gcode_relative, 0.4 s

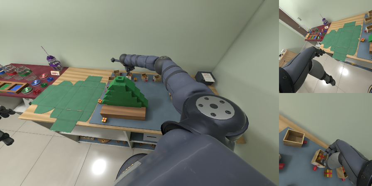R 702 -451 72, -1 0 -100, 60 -80 -1, 5, tips 15 33 124, 16 62 125, 6 44 74, -10 40 66, -21 39 60. L 460 180 332, 0 0 -100, -100 0 0, 96, tips 15 12 123, 21 -106 124, 4 -106 125, -13 -107 122, -28 -104 102. Base. Head -42 50. Camera 108 -52 618, 48 -43 -77, -67 -74 0

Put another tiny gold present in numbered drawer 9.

T1 G91 G1 X-2.4 Y0.0 Z9.3 A0.0 B0.0 C0.5 S22.1
T1 M100 (thumb) 0.1 -12.7 -0.1
T1 M100 (index) -0.8 12.0 0.7
